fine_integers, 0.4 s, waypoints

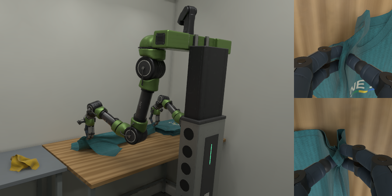R 566 -310 912, 7 0 -100, -99 -9 -7, 0, tips 0 -11 144, 12 3 146, -12 4 146. L 563 299 912, 7 0 -100, 99 -9 7, 1, tips 0 11 145, 12 -7 147, -12 -8 146. Base. Camera -837 1094 1449, 72 -67 -16, -67 -74 5
56604,-31011,91202,-22804,20925,-724,0,0,-1124,14404,1152,333,14584,-1151,418,14583,56336,29933,91187,22827,20865,705,138,0,1127,14464,1152,-691,14670,-1151,-751,14605,0,0,0

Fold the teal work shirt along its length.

59034,-31041,94828,-22579,20719,-1070,0,0,1751,12655,1151,-1951,13210,-1151,-1949,13174,58703,29959,94764,22612,20673,1062,0,0,-1863,12635,1151,1881,13202,-1151,1565,13287,8,-13,-4
